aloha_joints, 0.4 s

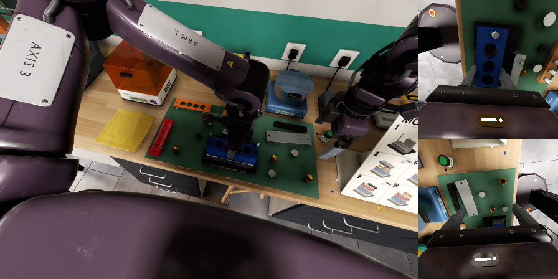R joints 127 50 -121 115 -79 20 60, 439 -233 955, 0 0 -100, -100 0 0, 110. L joints 112 10 -119 108 -60 14 96, 400 5 854, 0 1 -100, 100 0 0, 50. Torso joints 664. Base. Camera 121 15 1359, 50 13 -86, 24 -97 0
[1.961, 0.169, -2.071, 1.877, -1.054, 0.240, 1.670, 0.45, 2.213, 0.873, -2.110, 2.002, -1.378, 0.345, 1.049, 1.00, 0.664, 0.000, 0.000, 0.000]

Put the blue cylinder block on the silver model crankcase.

[1.958, 0.179, -2.072, 1.883, -1.045, 0.233, 1.667, 0.56, 2.214, 0.874, -2.110, 2.002, -1.379, 0.345, 1.049, 1.00, 0.664, 0.000, 0.000, 0.000]
